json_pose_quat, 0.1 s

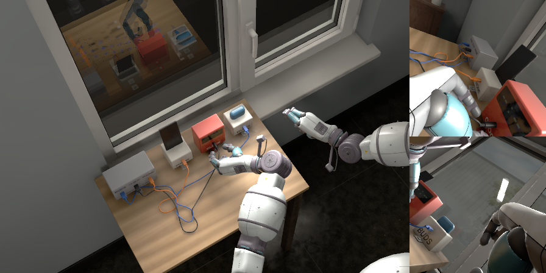R 877 -281 80, 80 14 -58, 49 39 78, 26, tips 24 26 133, 25 91 135, 8 54 93. L 920 -2 46, 83 -4 -55, 1 -100 9, 17, tips 21 -31 153, 23 -83 155, 9 -54 91. Base. Camera 81 417 1946, 43 -19 -88, -51 -86 -7
{"right": {"position": [0.877, -0.281, 0.080], "rotation": [0.344, 0.464, 0.758, 0.303], "gripper": 0.026, "thumb": [0.024, 0.026, 0.133], "index": [0.025, 0.091, 0.135], "middle": [0.008, 0.054, 0.093]}, "left": {"position": [0.920, -0.002, 0.046], "rotation": [0.036, 0.880, 0.025, 0.473], "gripper": 0.017, "thumb": [0.021, -0.031, 0.153], "index": [0.023, -0.083, 0.155], "middle": [0.009, -0.054, 0.091]}, "base": [0.000, 0.000, 0.000]}

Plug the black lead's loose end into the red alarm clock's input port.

{"right": {"position": [0.853, -0.301, 0.115], "rotation": [0.343, 0.463, 0.758, 0.304], "gripper": 0.027, "thumb": [0.024, 0.025, 0.134]}, "left": {"position": [0.911, -0.002, 0.060], "gripper": 0.027, "thumb": [0.021, -0.025, 0.153], "index": [0.022, -0.091, 0.154], "middle": [0.009, -0.054, 0.093]}}
